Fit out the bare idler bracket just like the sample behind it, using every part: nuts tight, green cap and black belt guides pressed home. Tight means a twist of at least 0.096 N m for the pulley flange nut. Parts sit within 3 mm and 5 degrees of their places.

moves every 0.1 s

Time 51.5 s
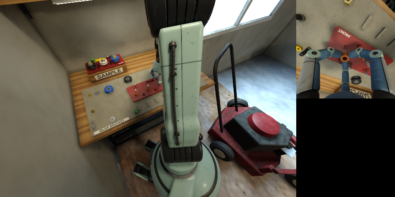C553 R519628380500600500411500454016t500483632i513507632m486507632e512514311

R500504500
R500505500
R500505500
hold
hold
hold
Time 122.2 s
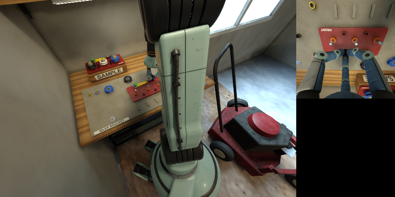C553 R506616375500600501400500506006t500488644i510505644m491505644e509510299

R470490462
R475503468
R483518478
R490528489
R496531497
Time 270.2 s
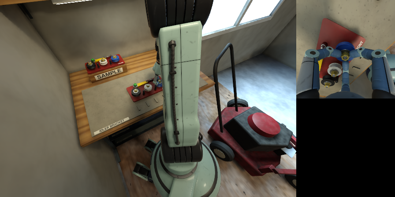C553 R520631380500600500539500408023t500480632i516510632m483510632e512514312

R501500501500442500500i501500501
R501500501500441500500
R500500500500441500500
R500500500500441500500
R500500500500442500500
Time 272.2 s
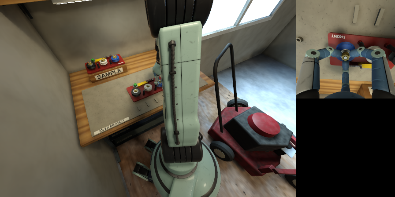C553 R520631380500600500401500484020t500482632i516509633m484509632e512514313

R500500500500446500500t500505500i495497500m504498500
R500500500500467500500t500504500i495498500m504497500
R500500500500488500500t500499500i499500500m504497500
Rt500501499i498498498m502499499
Rt500503497i494496495m506497496
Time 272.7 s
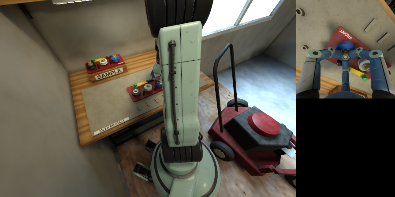C553 R520630381500600500416500446016t500484633i514508634m487507633e512514313

R500501500500505500500t500506496i490494493m508496494
R500501500500525500500t500504497i493495494m506497495
R500501500500546500500i493495495
R500500500500555500500m507497495
R500500500500559500500t500505497i492495494
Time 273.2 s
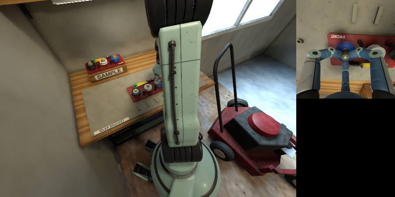C553 R519631380500600500401500511015t500484632i513508633m487507632e512514312

R500500500500559500500t500506496i491494493m508496494
R500500500500559500500m509496494
R500500500500559500500
R501500500500559500500
R501500500500559500500
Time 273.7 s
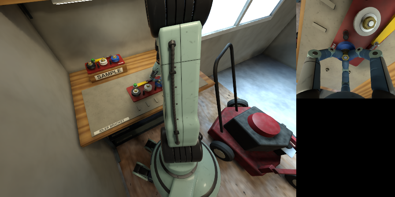C553 R520631381500600500465500594015t500484632i513508633m487507632e512514313

R500500500500558500500
R500500500500558500500
R500500500501559500500
R500500500501559500500
R500500500500558500500
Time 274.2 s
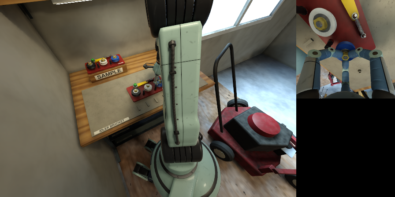C553 R520631381500600500566500575015t500484632i513508633m487507632e512514313

R500500500500558500500
R500500500500558500500
R500500500500559500500
R500500500500559500500
R500500500501559500500
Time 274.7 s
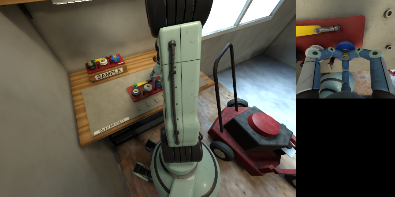C553 R520631380500600500597500476015t500484632i513508633m487507632e512514313

R500500500501558500500
R500500500500558500500
R500500500500559500500
R500500500500558500500
R500500500500555500500t500505498i493495495m507497495
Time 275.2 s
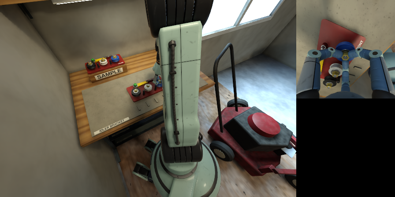C553 R520631380500600500524500403015t500484632i513508633m487507632e512514312

R501500500500535500500t500502499i498498498m503499498
R501499500t500499500i501501500m499501500
Rt500496500i503502500m497502500
R500499500500500500500i504502500m496502500
hold
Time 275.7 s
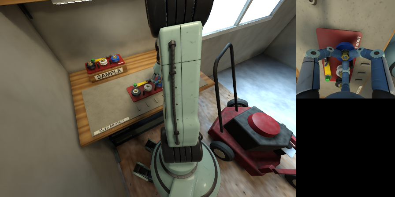C553 R520631380500600500504500400022t500480632i516509633m484509632e512514312

Ri503501500m498501500
R500500500500496500500m499501500
R501500500500476500500i501501500
R501500500500454500500
R500500500500444500500
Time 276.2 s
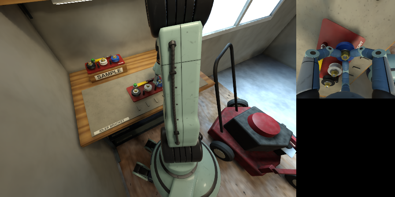C553 R520631380500600500538500408025t500479632i518510633m482510632e512514312

R500500501500442500500
R500500501500442500500
R501500500500441500500
R500500500500443500500
R500500500500443500500
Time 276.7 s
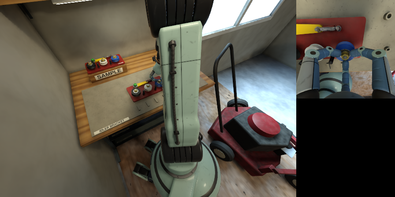C553 R520631381500600500600500502025t500479632i518510633m482510632e512514312

R500500501500442500500
R500500501500441500500
R500500500500442500500
R500500500500442500500
R499500500500442500500
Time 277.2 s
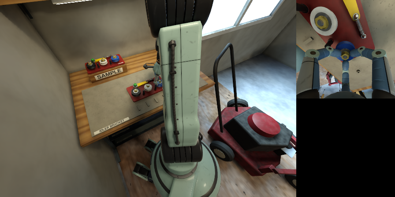C553 R520630381500600500544500590025t500479632i518510633m482510632e512514313

R499501500500441499500
R500500500500442499500
R500500500499443500500
R500500500499443500500
R499500500500441500500
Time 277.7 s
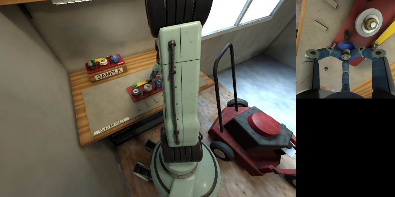C553 R520631381500600500441500581025t500479632i518510633m482510632e512514313

R499500500500442500500
R500500499500442500500
R500500499500442500500
R500500500500441500500t500505500i495497500m504498500
R500500500500441500500
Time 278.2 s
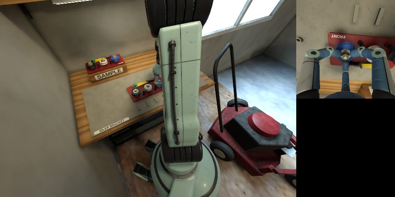C553 R519631381500600500400500496024t500480632i517510633m483510632e512514312

R500500500500445500500t500505500m504498500
R500500499500467500500t500504500i495497499m504497500
R500500500500488500500t500499500i495497499m504497500
Rt500500499i499499499m500500499
Rt500503498i496497497m504498497
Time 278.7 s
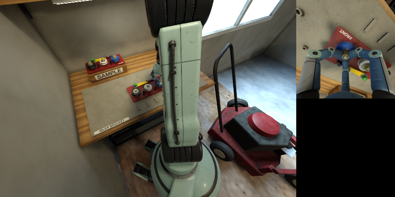C553 R520630380500600500416500446015t500483633i513507634m487507633e512514312

R500501500500505499500t500506496i493496494m507497494
R500500500500525500500t500505497m507497496
R500500500500546500500
R500500501500557500500t500505497
R500500501500558500500t500506497i491495494m508495495
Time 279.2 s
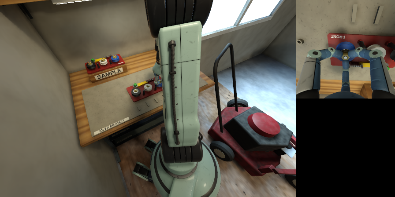C553 R520631381500600500401500512015t500484633i514507633m487508633e512514313

R500500501500559500500t500507496i490495493m508495494
R500500501500558500500i489495493m508494494
R500500501500558500500
R500500501501559500500
R501500500501559500500
